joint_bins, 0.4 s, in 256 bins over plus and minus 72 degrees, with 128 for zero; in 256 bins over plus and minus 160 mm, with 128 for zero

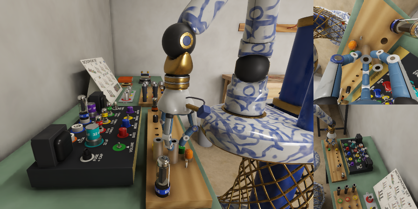R joints -62 22 -32 123 18 40 17, 367 204 87, -1 0 -100, 100 0 -1, 25, tips 0 -20 147, 18 11 147, -18 10 147. Torso joints 555. Base. Camera 435 577 318, -5 -95 -32, -100 5 1

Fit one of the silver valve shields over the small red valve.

126 125 126 127 125 132 131 19 128 128 128 128 128 128 128 128 128 128 128 128 128
